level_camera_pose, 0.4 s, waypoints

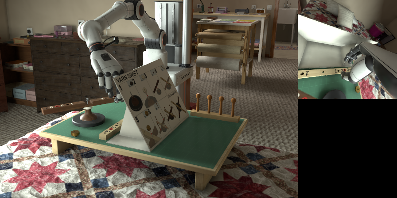R -141 425 1382, 5 100 5, 56 2 -83, 47, tips 21 33 176, 33 101 178, 9 101 178, -14 57 94, -30 56 84. Base. Camera 1348, 0 30 95, 100 0 0
R465606596505600505556502417047t500500500i500500500m500500500r500500500l500500500 B500500500

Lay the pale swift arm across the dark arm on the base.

R470620602500600500587500451047
